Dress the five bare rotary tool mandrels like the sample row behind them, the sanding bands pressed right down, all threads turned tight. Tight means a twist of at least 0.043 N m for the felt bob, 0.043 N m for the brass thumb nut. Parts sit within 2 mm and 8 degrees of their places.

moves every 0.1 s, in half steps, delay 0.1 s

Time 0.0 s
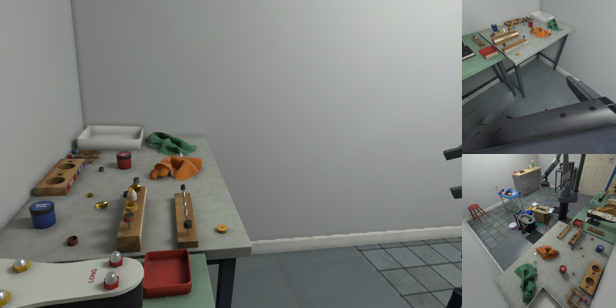C521 R609551379435556551541468586110e609455307

hold
B501499501
B503496504
B505491507
B508486511
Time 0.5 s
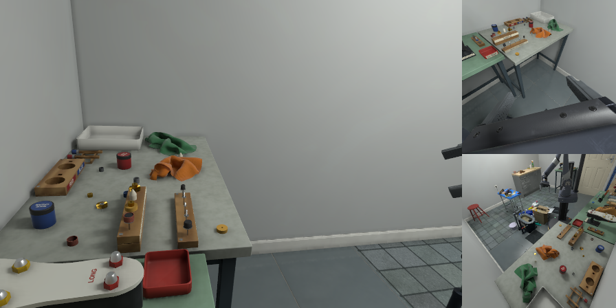C521 R609551381435556551540468586110e610455309

B511481514
B515477518
B517473522
B519470525
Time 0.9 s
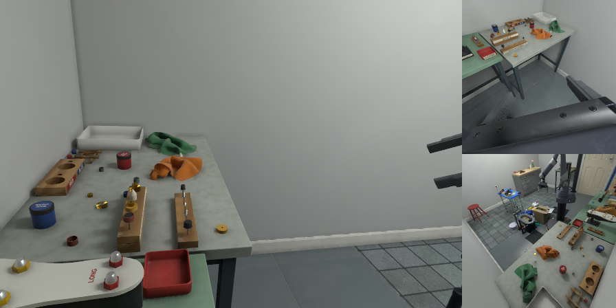C521 R607551392432556547535468588110e611455320

B522466528
B525462531
B527458534
B529453536
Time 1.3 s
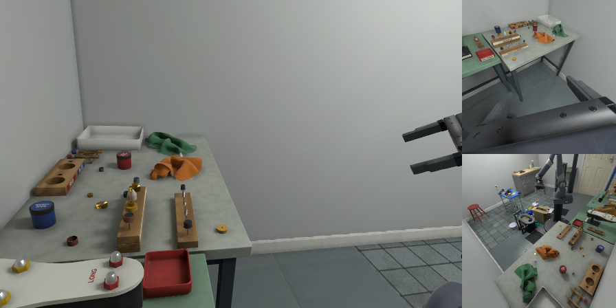C521 R601550408428556541527468591110e613455340

B531450539
B533449541
B535448543
B536447545
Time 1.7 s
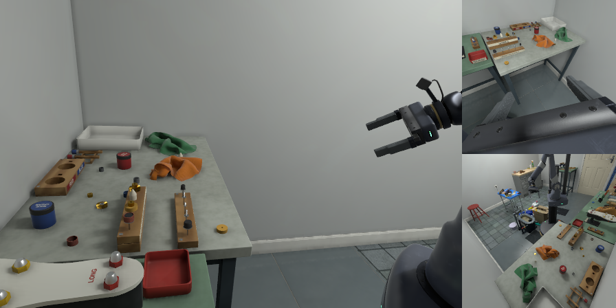C521 R593550431424556533517468593110e613455361

B537444548
B539442549
B540441549
B541440551
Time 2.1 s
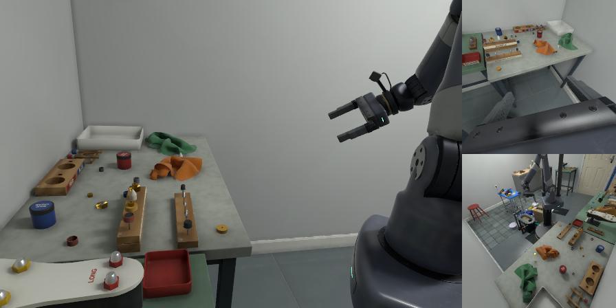C521 R574551460420557520501468595110e606456398

B540438550
B540437550
B540439549
B542439551
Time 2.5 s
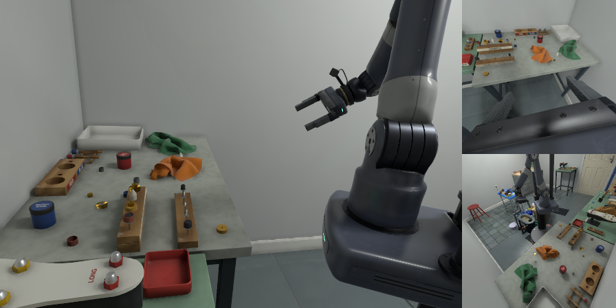C521 R555550485418556507486468594110e596455427

B541441550
B540442549
B540441548
B537443547
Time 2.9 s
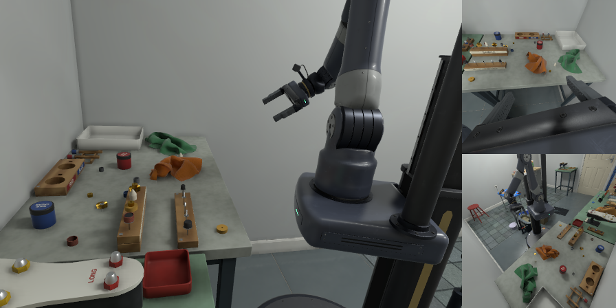C521 R531551506418556494472469591110e581455452

B535445545
B534448543
B533452541
B531454539
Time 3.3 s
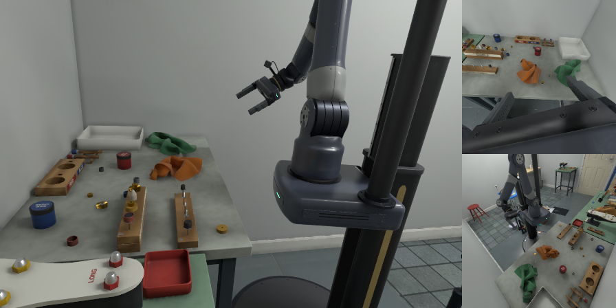C521 R508551522419556483460469586110e564454473

B528456536
B526459533
B524463530
B522466528
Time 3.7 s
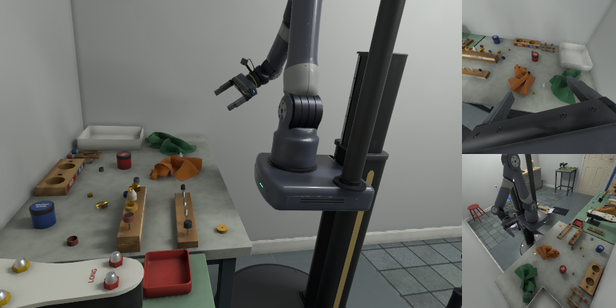C521 R489551531421556475452469582110e550454489

B519470524
B516474521
B513478518
B511482515
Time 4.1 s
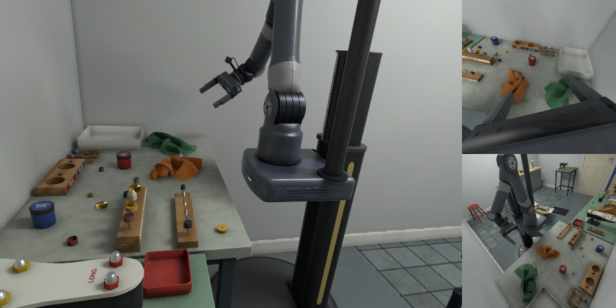C521 R476551536423556470446469578110e540454498

B508487511
B506492507
B503497502
hold
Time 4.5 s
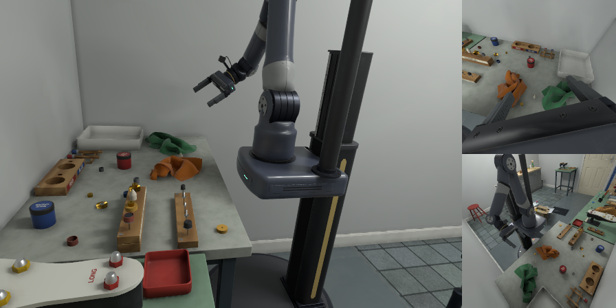C521 R472551538424556468444468577110e536455502

hold
hold
hold
R498502493508492502460 B500500500
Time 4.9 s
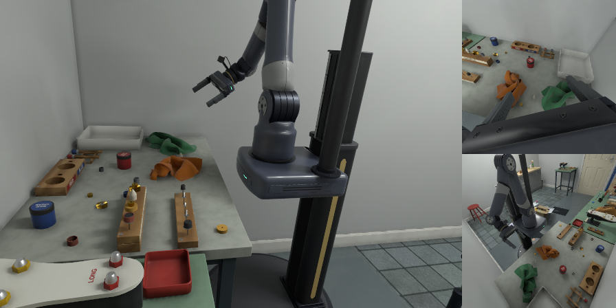C521 R472551538424556468444469577110e535455503

R491506487520484504460
R482512478537470509460
R474514469555458513465
R468520463563450513500
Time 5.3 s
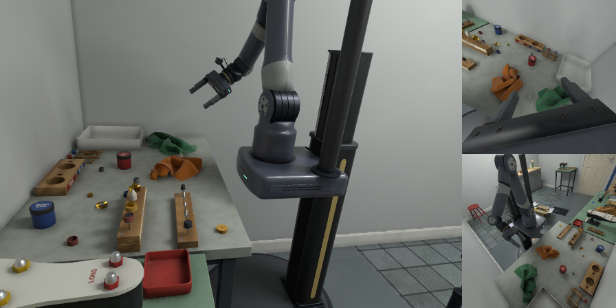C521 R467553534427561468433448552081e534454501

R461524457569442513500
R452528452571436514500
R446530445576432513500
R444532443577428514500
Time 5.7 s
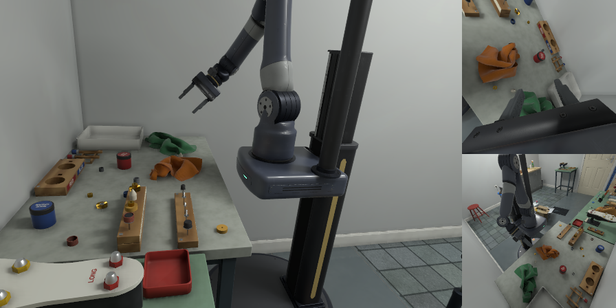C521 R456559524436572471430431483064e531454497

R443530440577426514500
R442530442576424513500
R439532441578420512500
R438532443579418510500
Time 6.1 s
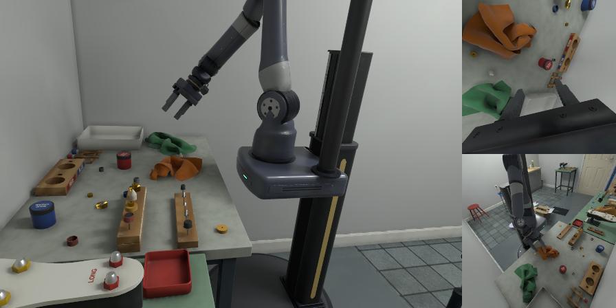C521 R442566511444581481466457416064e524455494

R438530443577418509500
R442530444575418507500
R441530446574420504500
R447524454563432501500
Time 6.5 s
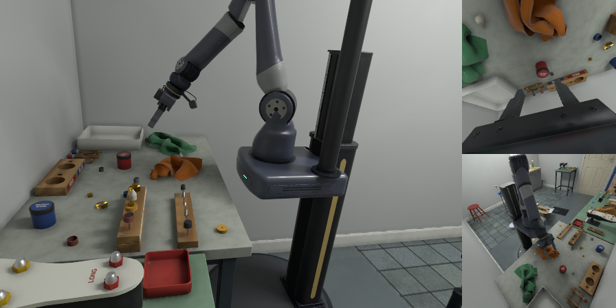C521 R428573499448585497527513405064e512457489

R457518462552444500500
R463516465546450500500
R464516468545452497500
R468516473544458495500
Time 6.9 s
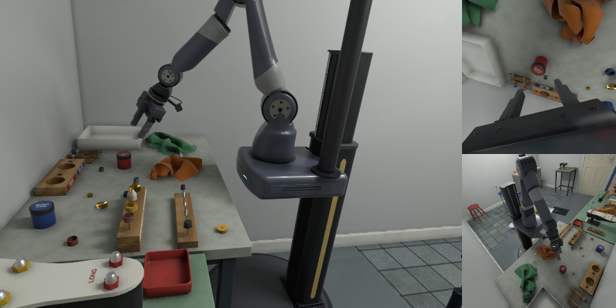C521 R419577491448585507561543433064e503461484

R468514473543462497500
R468514473547460498500
R467516473559450491500
R464518474570442484500
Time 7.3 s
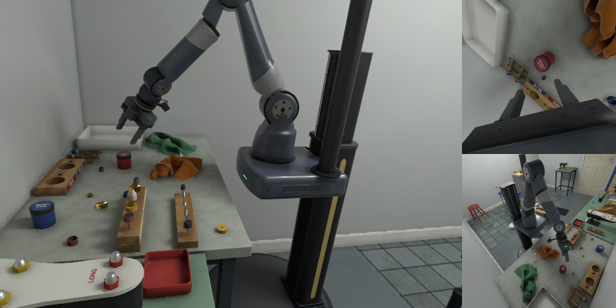C521 R411581485448583522579556476064e495466477

R465518477569440481500
R469518480563440480500
R469522478555440477500
R468526475548442475500
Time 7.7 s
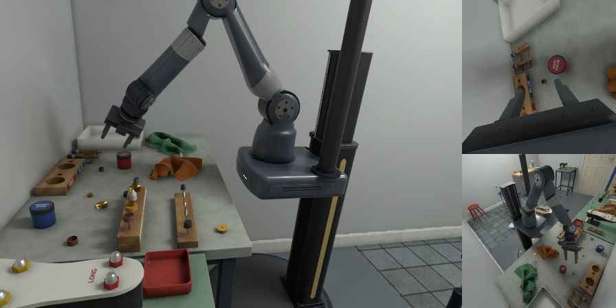C521 R403585480447577536583539539064e486473470

R469530480546446474500
R471532485543452478500
R476534490536466484500
R482532498526482489500
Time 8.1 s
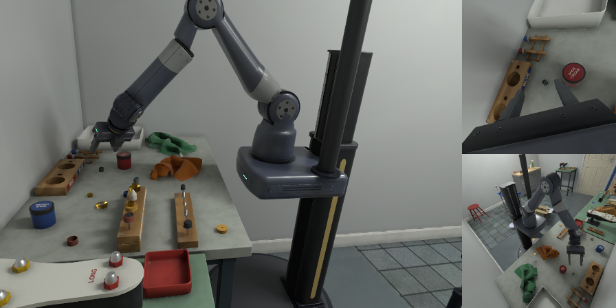C521 R397592477446574540569510572064e480479466

R489526503516492495500
R495516503508500500500
R499506502
hold
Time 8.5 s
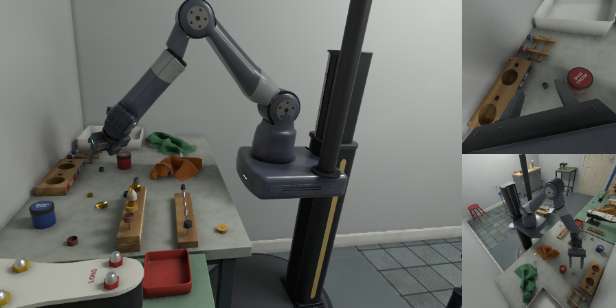C521 R394597478447571546566500576064e474486463

R503498499500500500500
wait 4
R504500499
R505500497
R505498497
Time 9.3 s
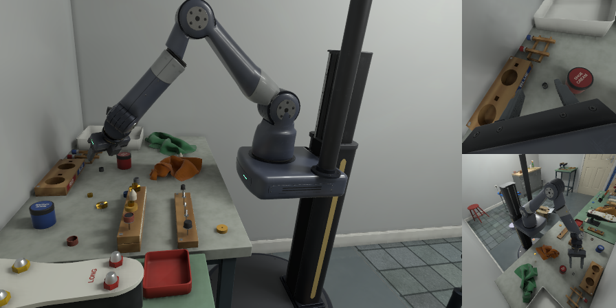C521 R394597478447571546566500575064e474486463

hold
hold
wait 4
R498512506500500500468
R491524514
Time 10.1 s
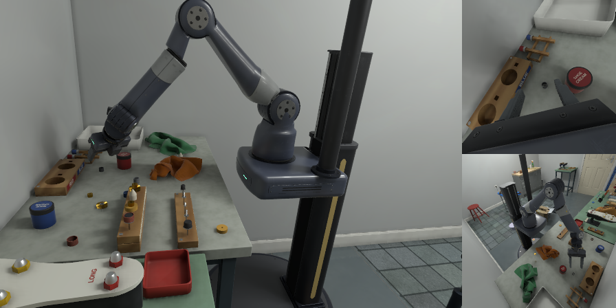C521 R395597478447571546566500576064e474487464

R487536523
R486544525
R490540520
R494532513
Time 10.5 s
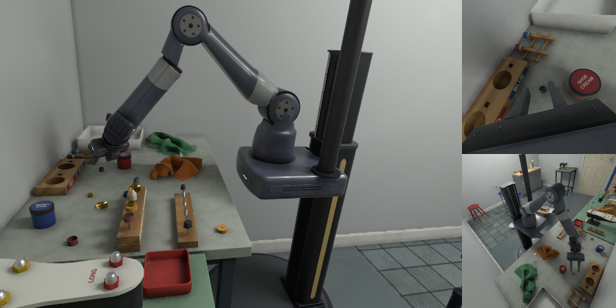C521 R391605483447571546566500575032e468493466

R498526508
R501524503
R503512499
hold
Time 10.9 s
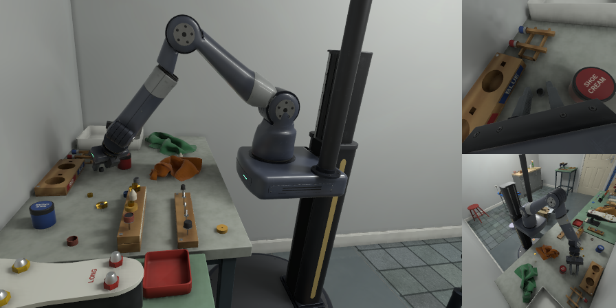C521 R390611484447571546566500575032e466496466

R503500499
hold
R503500499500500500468
hold
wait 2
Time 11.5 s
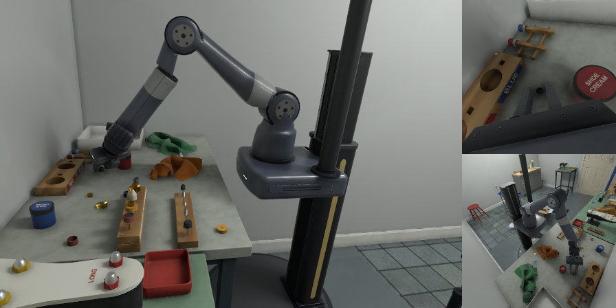C521 R390611484447571546566500575018e466497466

hold
hold
R503496499
R503484499
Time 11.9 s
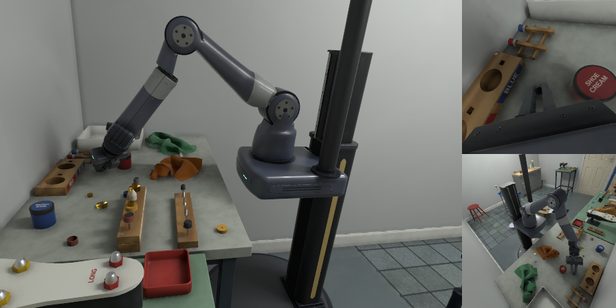C521 R390611484447571546566500575015e466497466

R504468499
R508446496502502501500
R517428493502504501500
R544420478
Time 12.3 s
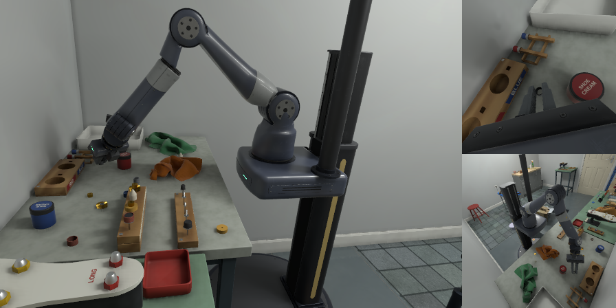C521 R392600484448571547567500575015e471489466

R572422464
R597442451
R610466444
R615486441500498500500
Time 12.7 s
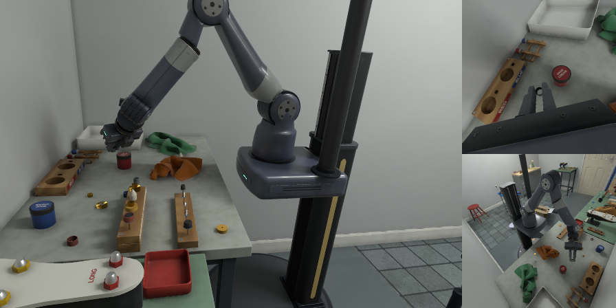C521 R411587474447571547567500575015e486475462

R620496439500494500500
R620500439500492500500
R618500438500490500500
R616502437500486500500
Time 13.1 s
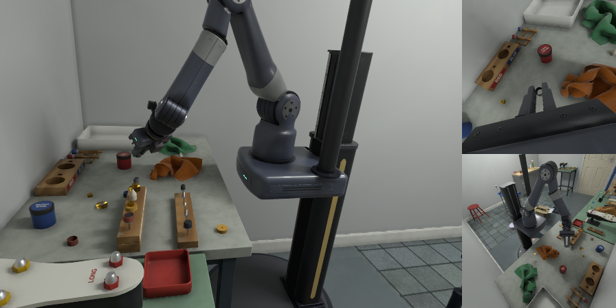C521 R436586461444570544562500578015e500468454

R616502436501484498500
R614504437501482498500
R611504440500480500500
R598506447498482499500
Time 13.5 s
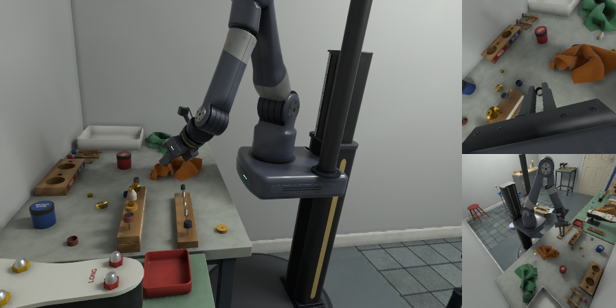C521 R461587447439570536551500586015e514465446

R581508454498484499500
R569512459501482498500
R559516464501482498500
R541520475500486500500
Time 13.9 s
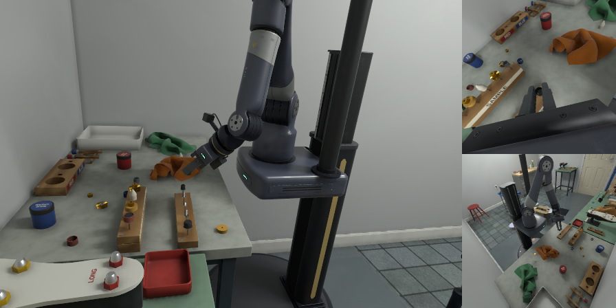C521 R475588439435571529540500591015e522465442

R523522486
R513514493500498500500
hold
hold
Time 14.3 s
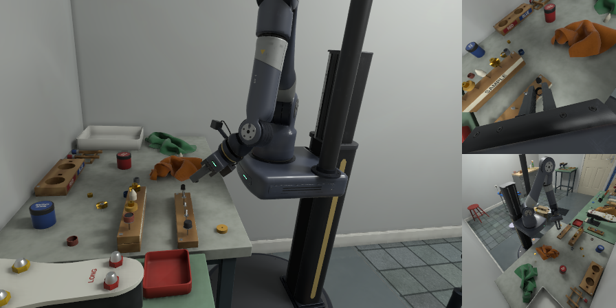C521 R479592437434571526536500593015e525467436

hold
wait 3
R491504501
R477508506
R468510509
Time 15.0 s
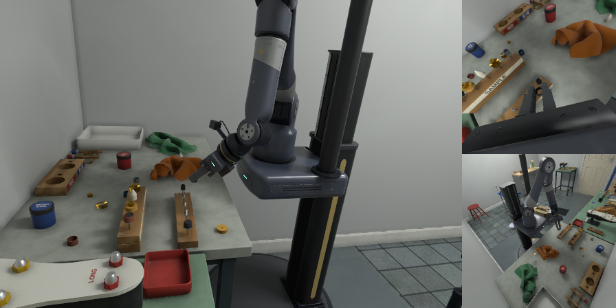C521 R476592438434571526536500593015e522468436

R465512510
R470510508500500500500
R482510505
R493512502
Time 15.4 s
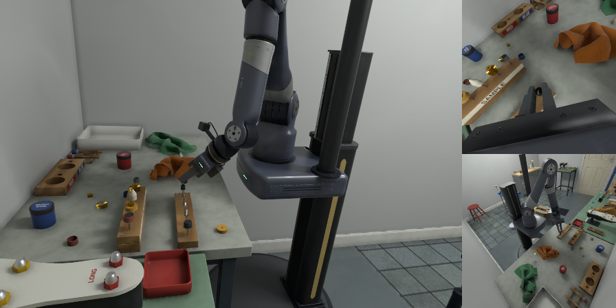C521 R470595440434571526536500593015e516470436

R500514500
R503512499
R503512499
hold
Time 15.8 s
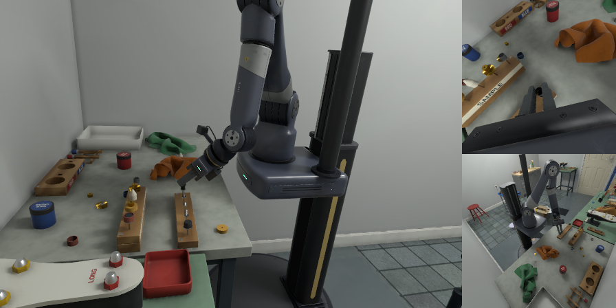C521 R469598440434571526536500593015e514472433

hold
R503500497
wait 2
R503506497
R503512497
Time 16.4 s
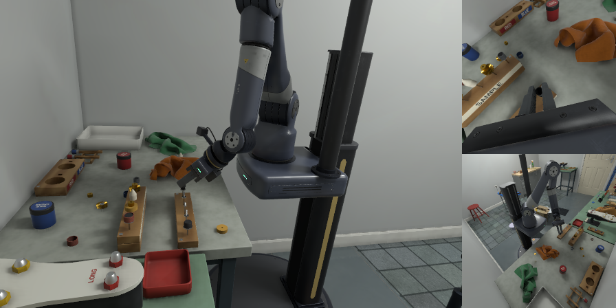C521 R469598440434571526536500593015e514473432

R503514497
R503512497
R503512497
R503514497
